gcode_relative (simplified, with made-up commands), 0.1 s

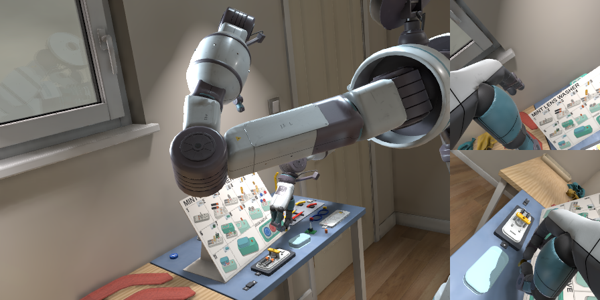R 533 49 57, 5 5 -100, -7 100 4, 0, tips 24 43 133, 27 69 135, 9 55 81. L 536 272 560, 0 0 -100, -100 0 0, 119, tips 22 14 152, 30 -130 154, 6 -130 154. Base. Camera -348 1169 740, 69 -69 -24, -72 -68 -14

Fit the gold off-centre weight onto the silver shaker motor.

T1 G91 G1 X-5.1 Y24.4 Z3.4 A0.1 B0.1 C-1.0 S0.0
